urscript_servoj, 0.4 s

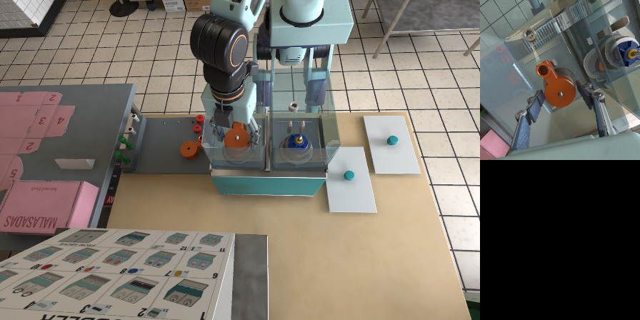R joints 9 33 -18 89 12 60 -15, 531 -202 263, 1 0 -100, 26 97 1, 78. Torso joints 349. Base. Camera 827 -144 780, -41 -8 -91, -4 100 -7
servoj([0.1620, 0.5769, -0.3180, 1.5458, 0.2063, 1.0461, -0.2702])
rq_move(110)
set_torso([0.349])
set_base([0.000, 0.000, 0.0000])

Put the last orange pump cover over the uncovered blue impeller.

servoj([0.1607, 0.5049, -0.3308, 1.4504, 0.1763, 1.2092, -0.2503])
